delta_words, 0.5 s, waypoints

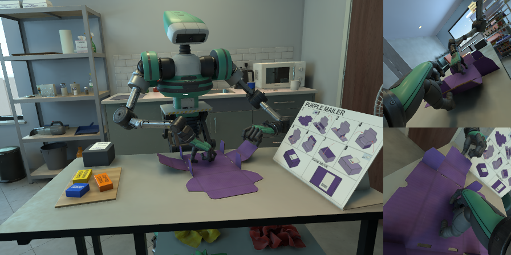R 32 457 1077, 0 100 0, 100 0 7, 30, tips 16 16 107, 16 77 107, 6 43 74, -10 40 66, -21 39 60. L 242 390 1122, -64 72 -28, 65 70 30, 30, tips 16 -16 107, 16 -78 107, 7 -43 74, -10 -40 66, -21 -39 60. Base. Camera 456, -1 25 97, 100 5 0

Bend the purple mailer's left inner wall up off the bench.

R left 3 down 14 away 1 tipaway 1 tipleft 1 open 7t501498501i498509503m500500500r500500500l499500499 L left 40 up 29 near 12 tipaway 9 tipright 19 close 1t500501500i500500500m500500500r500500499l500500499 B500500500
